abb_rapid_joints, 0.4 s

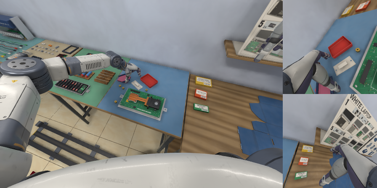R joints 136 82 -100 120 -106 115 -103, 410 -450 366, 0 0 -100, 62 -79 0, 96, tips 15 -12 123, 21 106 124, 4 106 125, -13 107 122, -28 104 102. L joints 85 21 -105 72 95 -36 -6, 647 5 42, 0 -1 -100, -57 82 0, 96, tips 15 12 123, 24 -104 125, 6 -106 126, -10 -40 66, -22 -39 60. Torso joints 683. Base. Head -5 54. Camera 123 -6 565, 59 -5 -81, -9 -100 0
T_ROB_R: MoveAbsJ [135.9,82.1,-99.7,120.3,-105.8,114.5,-102.8], vmax, fine, tool0;
T_ROB_R: g_MoveTo 96.0;
T_ROB_R: Set_thumb [15.0,-12.0,123.1];
T_ROB_R: Set_index [21.1,105.6,124.2];
T_ROB_R: Set_middle [4.0,106.3,125.3];
T_ROB_R: Set_ring [-12.5,106.7,121.6];
T_ROB_R: Set_little [-28.1,104.4,102.2];
T_ROB_L: MoveAbsJ [85.3,20.7,-105.1,71.6,95.2,-35.5,-6.2], vmax, fine, tool0;
T_ROB_L: g_MoveTo 96.0;
T_ROB_L: Set_thumb [14.9,12.0,123.0];
T_ROB_L: Set_index [23.8,-104.2,124.9];
T_ROB_L: Set_middle [6.3,-105.9,125.8];
T_ROB_L: Set_ring [-10.2,-40.1,65.7];
T_ROB_L: Set_little [-21.7,-39.0,59.6];
Set_torso [682.6];
Set_base [0.0,0.0,0.0];
Set_head [-5.1,53.9];

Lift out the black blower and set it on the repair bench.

T_ROB_R: MoveAbsJ [136.2,81.9,-99.5,120.1,-105.7,114.8,-103.0], vmax, fine, tool0;
T_ROB_L: MoveAbsJ [93.2,20.9,-113.2,86.1,78.2,-33.0,26.2], vmax, fine, tool0;
T_ROB_L: g_MoveTo 76.2;
T_ROB_L: Set_thumb [15.2,-1.4,124.3];
T_ROB_L: Set_index [23.7,-91.6,125.8];
T_ROB_L: Set_middle [6.2,-91.7,125.6];
T_ROB_L: Set_ring [-10.3,-40.0,65.6];
T_ROB_L: Set_little [-21.4,-39.0,59.7];
Set_torso [679.9];
Set_base [0.1,0.1,0.0];
